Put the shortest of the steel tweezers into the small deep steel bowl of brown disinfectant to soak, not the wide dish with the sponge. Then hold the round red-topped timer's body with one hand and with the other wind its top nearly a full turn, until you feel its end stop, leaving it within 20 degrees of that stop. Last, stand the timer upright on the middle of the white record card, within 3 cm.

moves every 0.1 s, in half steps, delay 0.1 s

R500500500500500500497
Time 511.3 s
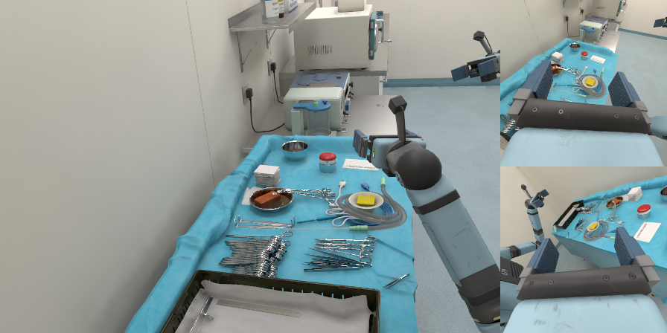C526 R659603595410507457462534586094e750684593 L559596470490507599599513509094e605670376

R485506484497498497500
R460516458491496492493
R440524438487494488500
R429530429484492485495
R428532425481492485500
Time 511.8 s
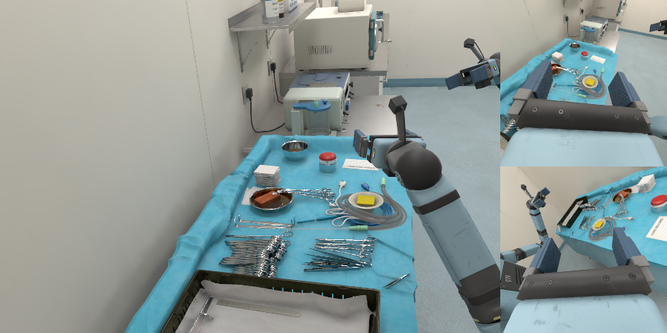C526 R649607585412510453461543581082e749683595 L559596470490507599599513509094e605670376

R428530425481492485496
R430530421485492484500
R433530418490492485497e448484532
R436530415494490487500e438488526
R439530413497490487496e426490523
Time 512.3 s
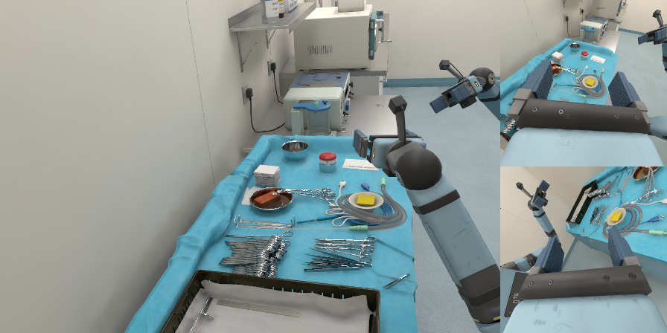C526 R629616563418515444462559571075e740678603 L559596470490507599599513509094e605670376

R441530413501492486500e417494515
R443530412504492486496e408502502
R443530409504490486500e400510487
R445532407504490486496
R447534408506490489500
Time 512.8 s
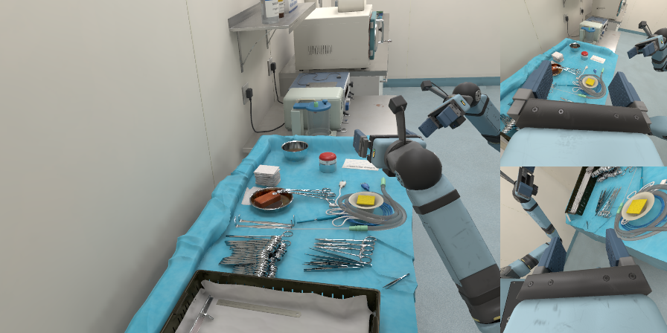C526 R613624538426526438464563569063e716678605 L559596470490507599599513509094e605670376

R452534409510492491496
R455538407515492492500
R457542407517494495496
R460544407520494496500
R463546407523494499496
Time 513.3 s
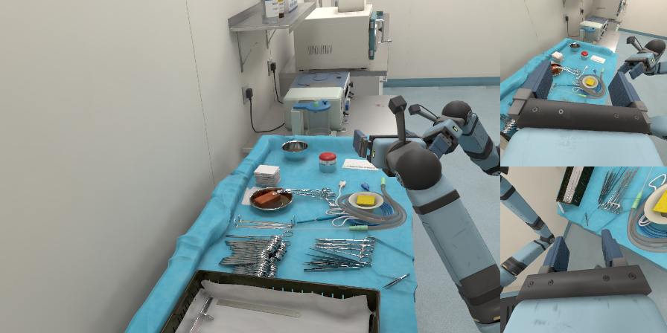C526 R600635513433539437464557574055e691682593 L559596470490507599599513509094e605670376

R463550410524494500500
R464554411527494500495
R464556414528494502500
R465558416528494505496
R467560420531494507500
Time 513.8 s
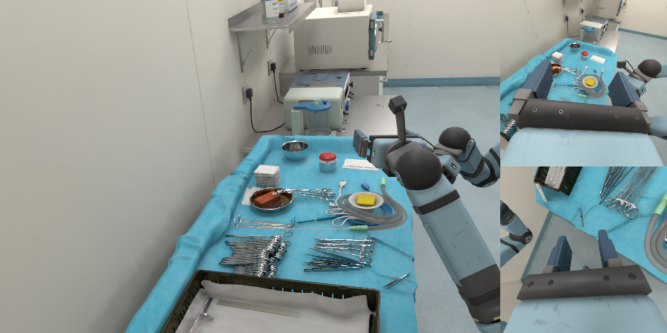C526 R590650488436553444459537583042e673683578 L559596470490507599599513509094e605670376

R467562420532494509496
R466564423533494510500
R467564427532496512500
R475554442528496510500
R484536461519496507500
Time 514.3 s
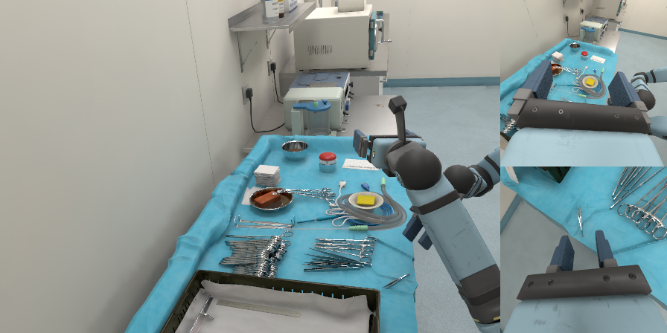C526 R581667467433562459452507588038e662682563 L559596470490507599599513509094e605670376

R491520478510498505500
R496508493504500502497
R499502499500500500497
hold
hold
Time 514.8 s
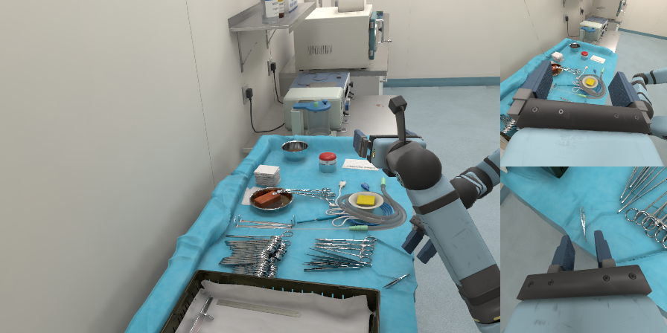C526 R579671463432563462451500587035e659682559 L559596470490507599599513509094e605670376

hold
R493506495
R485514492500500500494
R474524483
R466532477500500500496
R464534478
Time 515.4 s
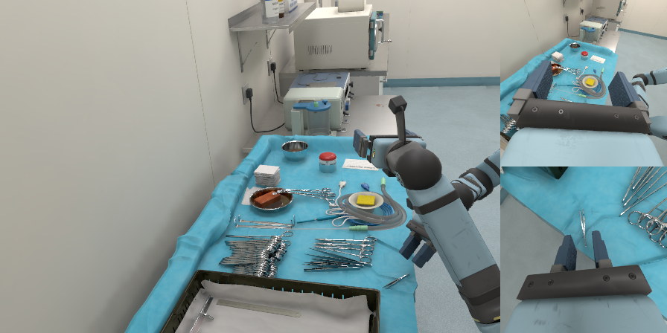C526 R576674461432563462451500587029e658682556 L559596470490507599599513509094e605670376

R470530481
R478522487
R488512492
R495504497
hold
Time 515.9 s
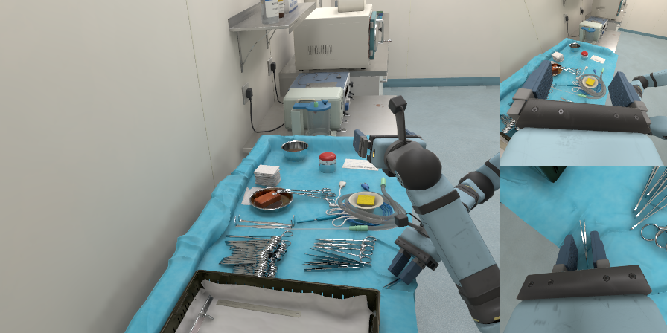C526 R568681456432563462451500587025e656682551 L559596470490507599599513509094e605670376

hold
R497502500500502500475
hold
hold
hold
hold
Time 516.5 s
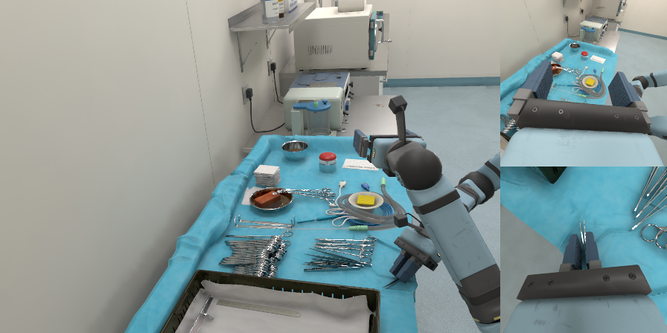C526 R568681456432563462452500588002e656682551 L559596470490507599599513509094e605670376

hold
hold
hold
R500476500
R499450501
R499428511
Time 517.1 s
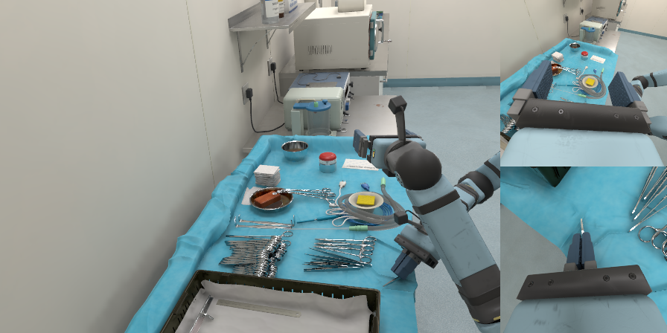C526 R568677456432563462452500588001e656681551 L559596470490507599599513509094e605670376

R498424528501502501500
R495442561501504504500
R493466586501506504500
R492480603500508506500
R489486608500508506500
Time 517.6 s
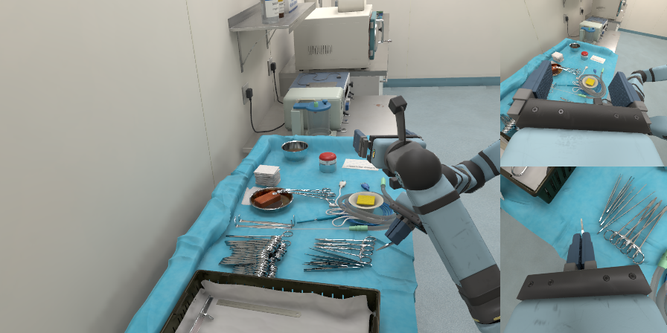C526 R567662472429561465455498589001e653676559 L559596470490507599599513509094e605670376

R488488610501510504500
R488490610501510504500
R486490608501510504500
R484492608501510501500 L500500500
R484492608500510500500
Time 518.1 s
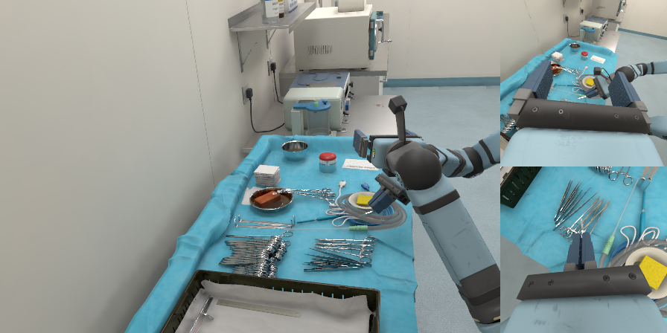C526 R564659502423558473464496593001e662674579 L559596470490507599599513509094e605670376

R482492607500512500500
R482494607500512500500
R479494606501512499500
R478494608501512499500
R478494608500512497500
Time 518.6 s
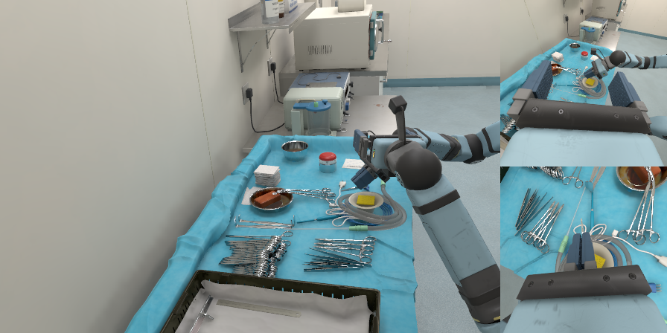C526 R558657532421559481474496596001e670669593 L559596470490507599599513509094e605670376

R477496606499512496500
R475496605499514496500e512472535
R474498606500514494500
R474498606500514494500
R473500605500514494500
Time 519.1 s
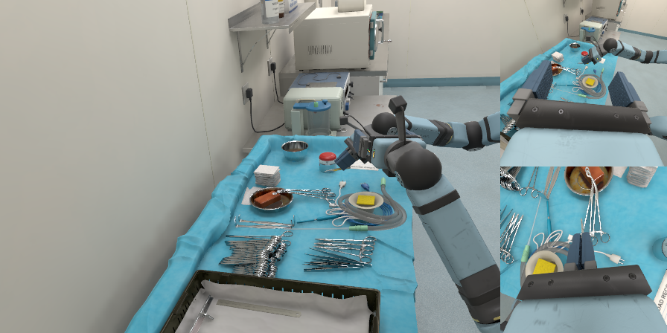C526 R552656563422562491486497599001e674662603 L559596470490507599599513509094e605670376

R471502603499514493500
R470500604499516490500
R468500603499516490500
R467502601499516490500
R467504604499516490500
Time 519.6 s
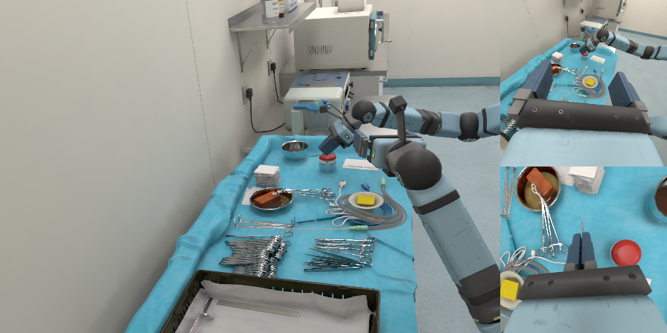C526 R543657592427568501500499600001e672654607 L559596470490507599599513509094e605670376

R464504604498516489500
R463504603499518487500
R461504601499518487500
R463506600498518486500
R463506597498518486500
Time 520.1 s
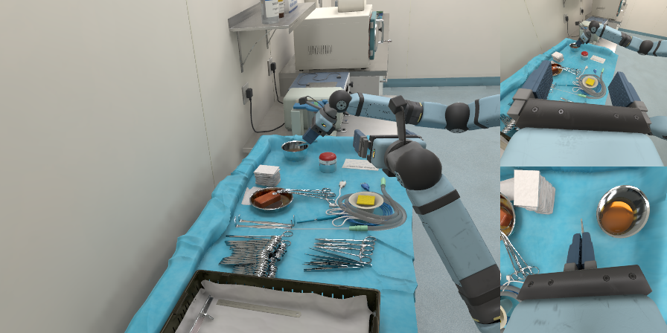C526 R533658621437577510516500599001e661644605 L559596470490507599599513509094e605670376

R462506587498516486500
R471504563499512490500
R484500539500508494500
R495500518
hold
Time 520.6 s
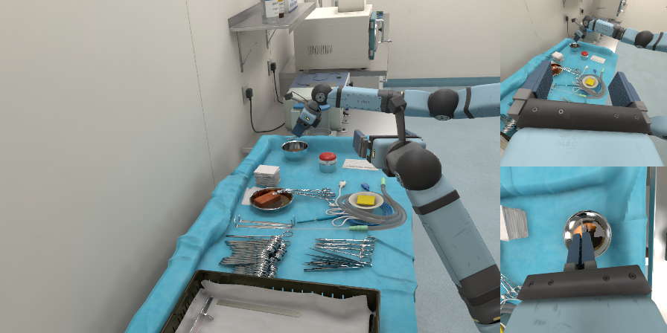C526 R526659639446583515527500596001e644628596 L559596470490507599599513509094e605670376

hold
R495512507501508499500
R494526514500516500500
R495542510500512500500
R498556504
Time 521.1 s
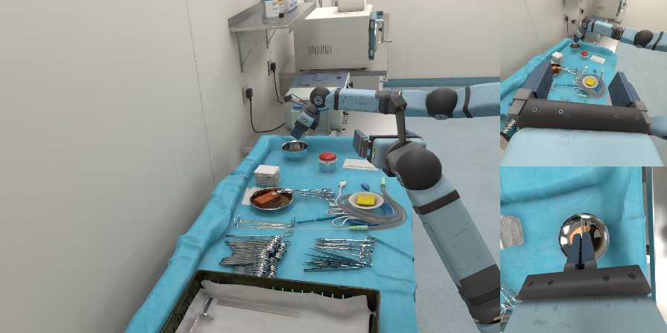C526 R525663641447583519534500594001e642626594 L559596470490507599599513509094e605670376

R500554500
R500544500
R500530500
R500516500500500500515
R500508500
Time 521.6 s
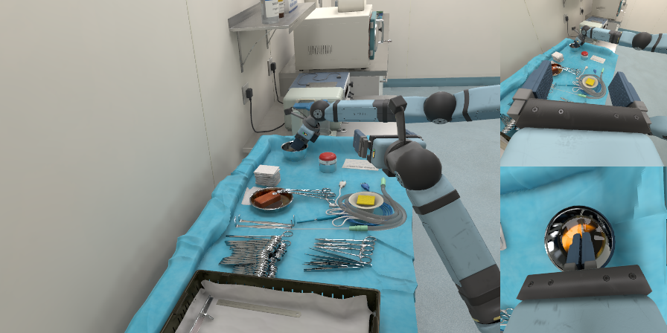C526 R525675641447583519534500594001e639628589 L559596470490507599599513509094e605670376

hold
hold
hold
hold
R500480500
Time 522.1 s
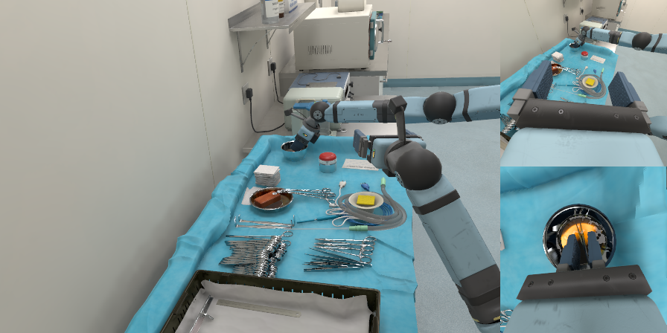C526 R525676641447583519534500594016e639628589 L559596470490507599599513509094e605670376

R500458500
R503434497503494497503
R506424495506488495507
R512442487512476487500
R518470478518460481508
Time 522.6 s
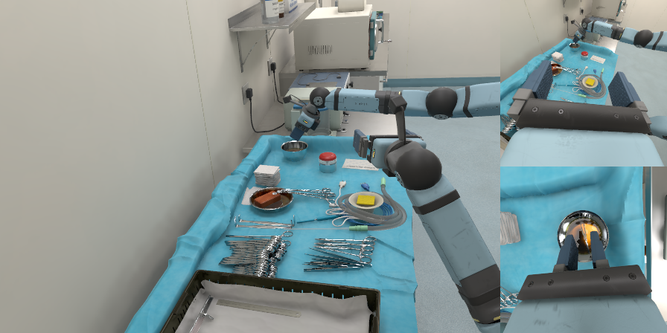C526 R526661640449584519528495596023e642626594 L559596470490507599599513509094e605670376

R520490471523448477500e515510514
R524502470524442473507e512512508
R525506467523440474500
R524506470521440476507
R526506472520438474500
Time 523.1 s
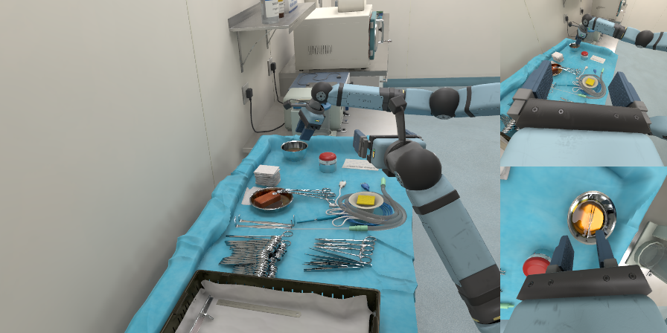C526 R532659632460591514473474593045e646628598 L559596470490507599599513509094e605670376

R526506469518436476507
R525504467514436477500
R526504469514436477507
R526504469513434478500
R526506469510432478508
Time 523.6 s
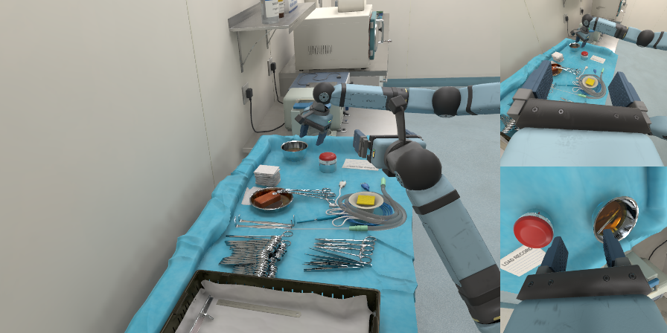C526 R539661623475596510419473553059e649628601 L559596470490507599599513509094e605670376

R526506469507432478500
R526504469505434479507
R526504469503434482500e505504503
R526504469501432483507e504508502
R524504470501434483500
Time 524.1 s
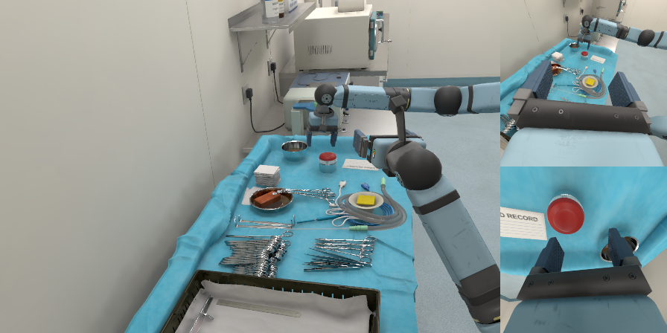C526 R547662615489599503401490490081e650628603 L559596470490507599599513509094e605670376

R523504472500438484500
R517502477498452489500
R511502485498470491500
R505502493499486496500
R501500499499496499503
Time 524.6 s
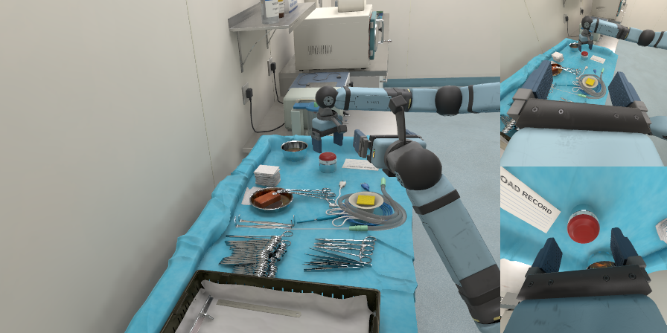C526 R552663609500600500415500448081e651628604 L559596470490507599599513509094e605670376

R500500500
hold
hold
hold
R499510501
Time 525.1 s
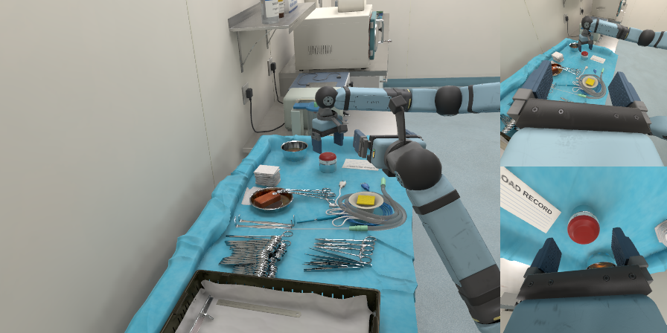C526 R552663608500600500415500447084e651628603 L559596470490507599599513509094e605670376

R500524503500500500494
R498542504
R498552504500500500496
R497544503
R500526503
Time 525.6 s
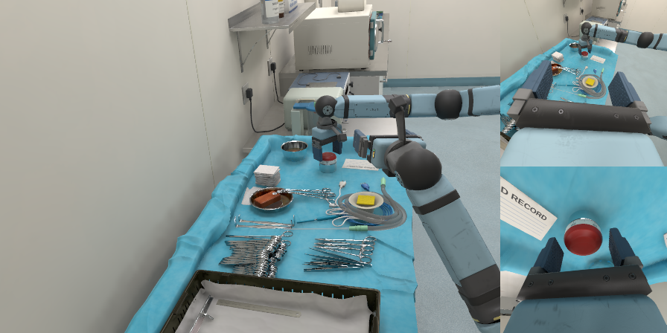C526 R551672609500600500415500447077e651631602 L559596470490507599599513509094e605670376

R501512501
hold
hold
R500500500500500500478
hold
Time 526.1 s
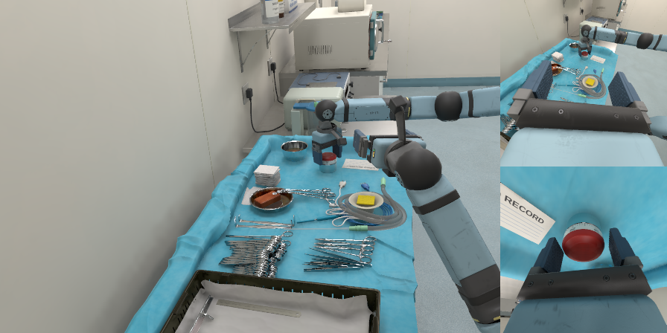C526 R551675610500600500415500447077e651632602 L559596470490507599599513509094e605670376

hold
hold
hold
R500500500500500500492
hold
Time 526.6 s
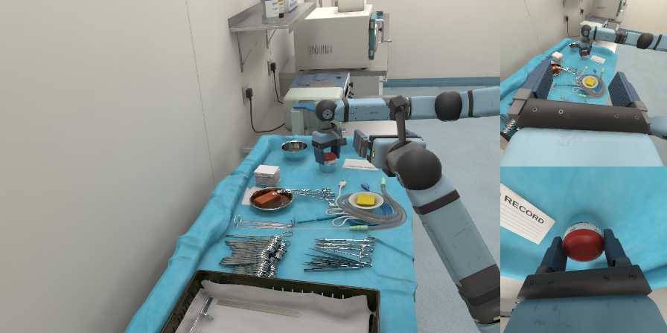C526 R551675609500600500415500447061e651632602 L559596470490507599599513509094e605670376

hold
R500480500 L505508517499502501500
R500458500 L508518539496506504500
R503434497499498501500 L513528566494510505500
R507418493496494504500 L520536586490514506500
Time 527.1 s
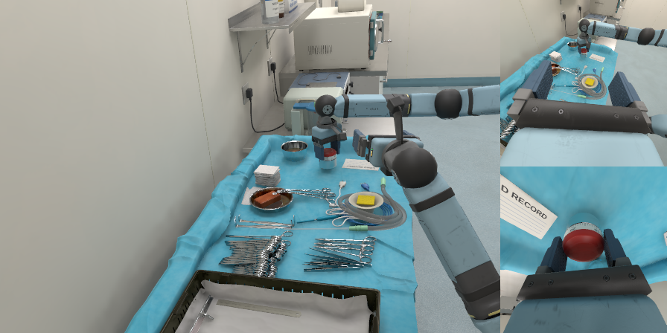C526 R551669609500600500415500447061e651630603 L560599476493509599599515506094e605670378

R517426483492486509500 L521540596488516508500e491498559
R526442475489476512500 L521542596490516509500
R535460467486468518500e549522534 L523544598491516508500
R541470459483464523500e560530538 L520544598490516506500
R545476455486460526500e563528538 L520544598488516508500
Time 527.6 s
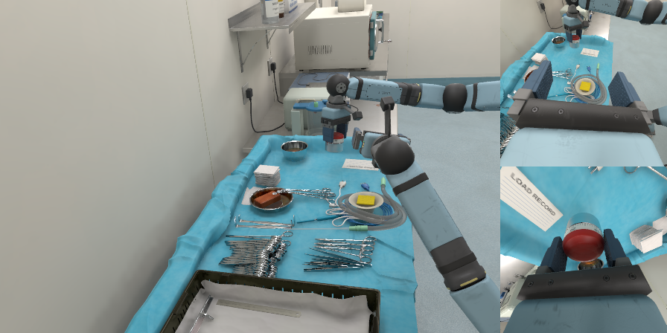C526 R558652603488599489429484432061e659629610 L566611503507518598597522489094e603670393

R547476456487460528500 L520542595490516509500
R545476455487460528500 L520542595490516509500
R544476456488462529500 L520544595488514508500
R545476455490462533500 L520544595488514508500e501480571
R545476455491464535500 L520542595491516508500
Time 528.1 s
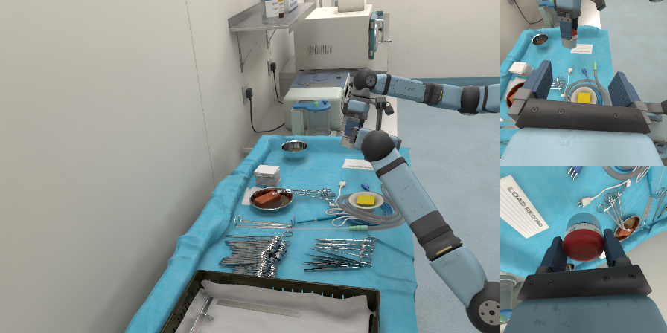C526 R570646590469591471466461414061e676635620 L571623530520530593592527471094e601665411

R547476456494464535500 L521542596491516508500
R545476457495466537500 L519544593488514508500
R541476459496468535500 L519542590490510506500
R539478463497472532500 L521538583494508505500
R527484473498482525500 L519530563e520490552
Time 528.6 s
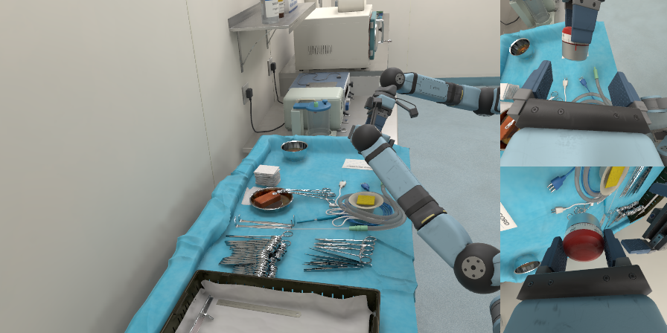C526 R583639578453576455509453412061e693640625 L577635556530540587585530457094e602657432

R515490484500490516500 L514518543e518498535
R506494492500494506500 L506510522
R503496497499498501500
hold
R500500500
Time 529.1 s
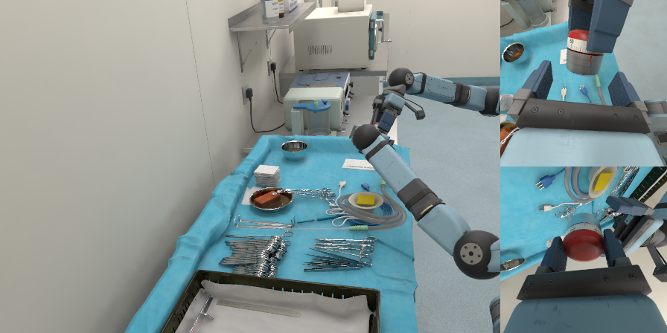C526 R586637575449571451520454413061e698641626 L580639565531541586584530456094e605655440

L501500499
hold
L502502506500500500495
L505506514
L510514529500500500488
